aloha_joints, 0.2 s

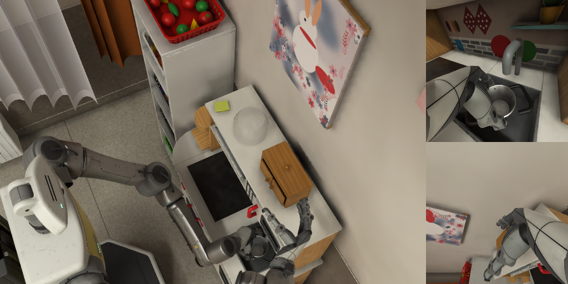R joints 38 27 20 121 71 -81 102, 649 -235 1211, 14 98 13, 93 -9 -35, 104, tips 9 -10 133, 25 112 135, 7 113 135, -11 113 131. L joints 54 -3 -90 60 11 -77 152, 639 -167 640, 32 -35 -88, -69 -72 3, 49, tips 11 -6 134, 16 -95 136, 7 -47 70, -11 -45 61. Torso joints 665. Camera 283 -576 2450, 20 43 -88, 90 -43 -1
[0.938, -0.060, -1.564, 1.048, 0.199, -1.345, 2.653, 0.47, 0.011, -0.006, 0.134, 0.016, -0.095, 0.136, 0.007, -0.047, 0.070, -0.011, -0.045, 0.061, 0.659, 0.477, 0.341, 2.112, 1.238, -1.406, 1.780, 1.00, 0.009, -0.010, 0.133, 0.025, 0.112, 0.135, 0.007, 0.113, 0.135, -0.011, 0.113, 0.131, 0.665]

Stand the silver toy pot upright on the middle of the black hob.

[0.934, 0.017, -1.535, 1.235, 0.192, -1.473, 2.663, 0.33, 0.011, -0.027, 0.133, 0.017, -0.075, 0.135, 0.007, -0.048, 0.068, -0.011, -0.046, 0.060, 0.661, 0.477, 0.340, 2.113, 1.237, -1.407, 1.783, 1.00, 0.009, -0.010, 0.133, 0.025, 0.112, 0.135, 0.007, 0.113, 0.135, -0.011, 0.113, 0.131, 0.665]
